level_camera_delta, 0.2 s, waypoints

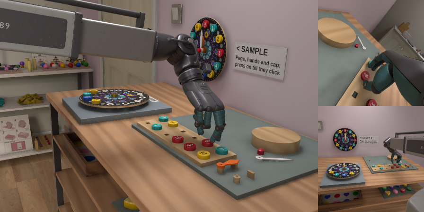R 132 297 793, -1 100 -1, 56 0 -83, 39, tips 15 21 122, 24 74 123, 6 75 123, -9 31 79, -18 32 70. Base. Camera 350, 1 27 96, 100 -2 0

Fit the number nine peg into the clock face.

R500512501500500500501t500500500i500500500m500500500r500500499l500501501 B500500500
